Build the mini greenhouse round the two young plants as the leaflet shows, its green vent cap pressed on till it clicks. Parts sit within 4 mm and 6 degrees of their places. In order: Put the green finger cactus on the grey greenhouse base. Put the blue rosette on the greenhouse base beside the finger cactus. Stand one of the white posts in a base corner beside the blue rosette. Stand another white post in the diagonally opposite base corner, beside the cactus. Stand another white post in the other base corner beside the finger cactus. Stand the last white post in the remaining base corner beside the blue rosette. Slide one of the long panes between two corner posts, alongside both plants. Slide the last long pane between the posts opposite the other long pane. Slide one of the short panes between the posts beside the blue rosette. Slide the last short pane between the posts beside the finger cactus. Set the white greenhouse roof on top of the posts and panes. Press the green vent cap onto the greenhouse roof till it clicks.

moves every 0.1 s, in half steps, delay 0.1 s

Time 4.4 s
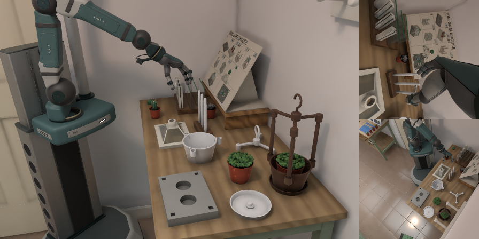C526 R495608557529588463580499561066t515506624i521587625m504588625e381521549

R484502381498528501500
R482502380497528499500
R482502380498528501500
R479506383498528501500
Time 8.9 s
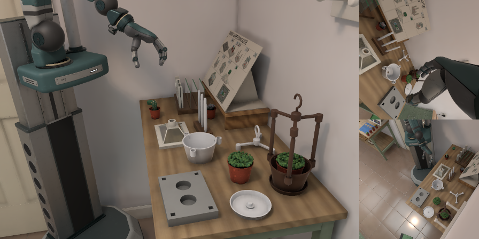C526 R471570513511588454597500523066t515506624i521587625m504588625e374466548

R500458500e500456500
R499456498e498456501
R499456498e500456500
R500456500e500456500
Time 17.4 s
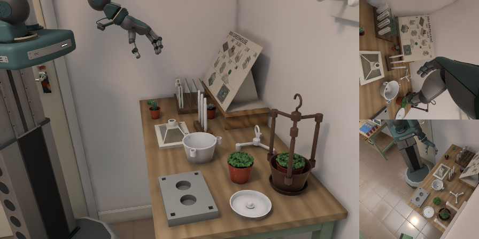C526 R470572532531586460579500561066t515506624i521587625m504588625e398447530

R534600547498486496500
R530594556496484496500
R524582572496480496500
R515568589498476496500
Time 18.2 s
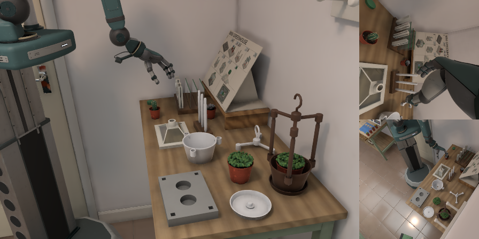C526 R478600562546583468558500582066t515506624i521587625m504588625e421469549

R471522611500472496500
R462540601500472496500
R452560584498474496500
R447576566498478496500
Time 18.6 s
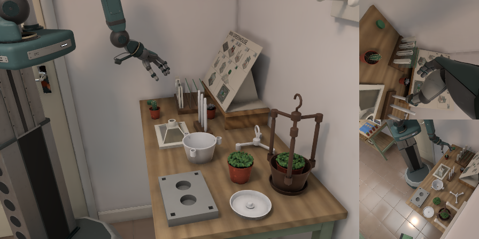C526 R474605581553581475542500591066t515506624i521587625m504588625e421473559

R444588549500480496500
R441594537500482496500
R440596531500482496500
R442592529500484496500
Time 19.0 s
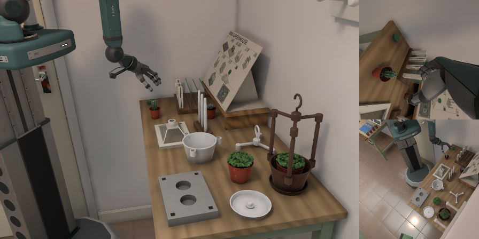C526 R463622592558579482529500596066t515506624i521587625m504588625e424490571

R450578522500486496500
R463558517500490498500
R479530510
R490510505500498500500
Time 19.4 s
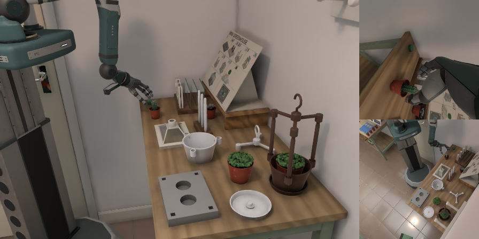C526 R454638597562578487520500598066t515506624i521587625m504588625e424507579

R498500502
hold
hold
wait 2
R510510499500502500500
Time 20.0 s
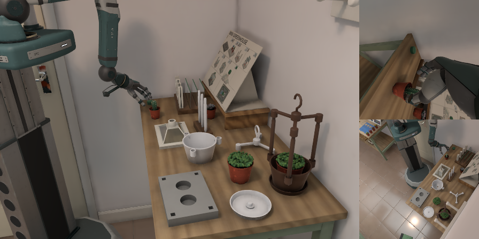C526 R452640598562578488519500598066t515506624i521587625m504588625e424508580

R520520496500504500500
R526528494500504500500
R526530494500504500500
R524532494500504500500
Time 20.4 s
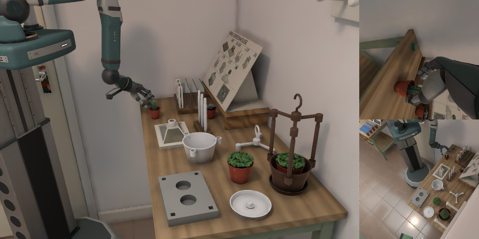C526 R456644597562577486521500598066t515506624i521587625m504588625e425512579

R524530494500504500500
R524528494500504500500
R522526494500504500500
R512516497
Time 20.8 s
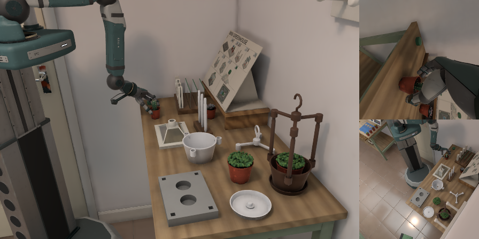C526 R461650596561577484524500597066t515506624i521587625m504588625e427518577

hold
hold
Rt500505500i500495500m500495500
hold
Rt500505500i500496500m500495500
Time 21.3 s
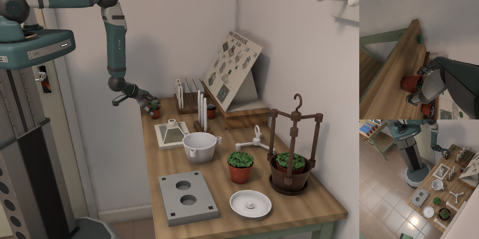C526 R462652596561577484525500597061t515509624i521584626m504585625e428520577

Rt500504500i500495500m500495500
Rt500504500i500495500m500495500
Rt500504500i500495500m500495500
Rt500504500i500495500m500495500
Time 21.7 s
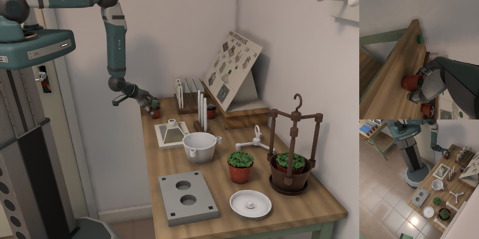C526 R462652596561577484525500597049t515514625i521578626m504578625e428520577

Rt500499500i500495500m500495500
Rt500502500i500499500m500499500
Rt500508499i500498499m500500499
Rt500513499i500496499m500499499
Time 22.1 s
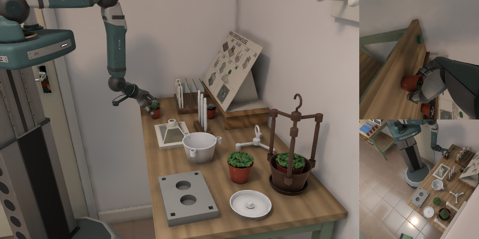C526 R462652596561577484525500597048t515513625i521576626m504576626e428520577

Ri500494499m500497499
Ri500492499m500495499
hold
Rm500495499
Rt501511498
hold
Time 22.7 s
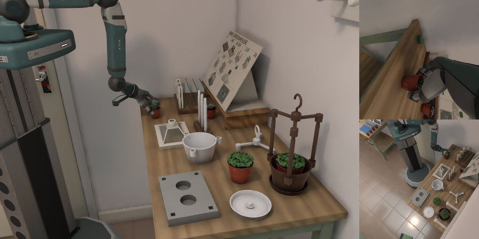C526 R462652596561577484525500597046t515515625i521576625m504576625e428520577

R500496498
R502478496500502500500
R503456488
R505444463500508500500
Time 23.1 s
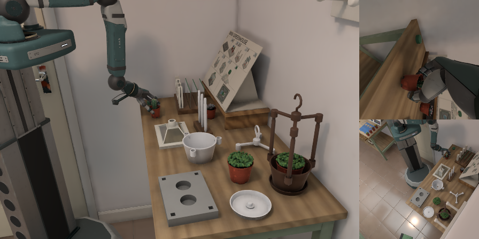C526 R463649595561578484525500597045t516516624i521576625m504576625e428518576

R507442437500514500500
R509438417500518500500
R513436409500520500500
R514438403500522500500
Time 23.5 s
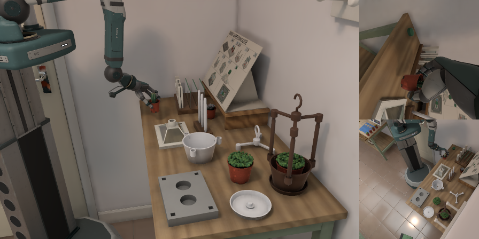C526 R464636582559578478534500594045t516516624i521576625m504576625e431507570

R516442398500524500500
R520450394500526500500
R524458392500528500500
R527470390500528500500
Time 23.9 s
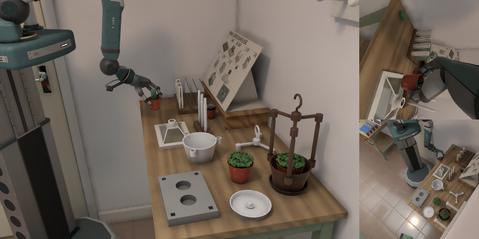C526 R467624559553578467553500585045t516516624i521576625m504576625e435493552

R529480387498528498500
R533488385498528498500
R535496385500530500500
R535498385500530500500
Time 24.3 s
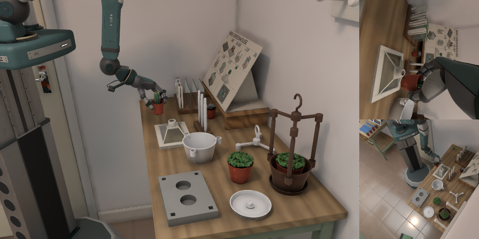C526 R473621539547577458567500575045t516516624i521576625m504576625e437490540

R535498385500528500500
R535498387498526500500
R535500387498526500500
R533502385500526500500
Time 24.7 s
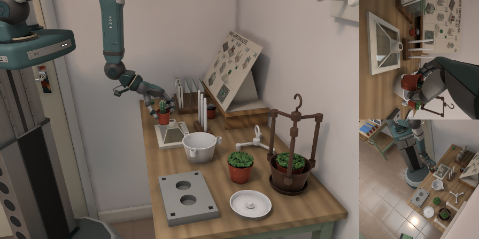C526 R481621513536578449581500558045t516516624i521576625m504576625e437490521

R533504385500526500500
R531508387500524500500
R531514387498522500500
R529522387498520500500
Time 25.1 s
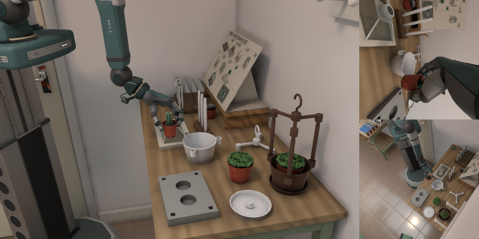C526 R486623492528578444589500545045t516516624i521576625m504576625e436491510

R527528389500520498500
R526532392500520498500
R524536392500518500500
R524538392500518500500
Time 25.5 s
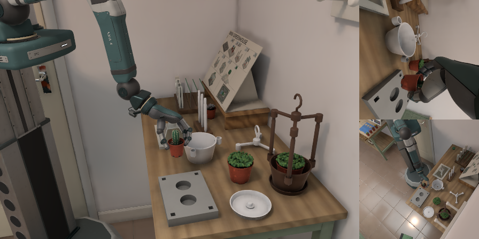C526 R492629470520578440595500532045t516516624i521576625m504576625e435499498

R524540394500516500500
R524540394500516500500
R524538400500514500500
R519530416498512498500
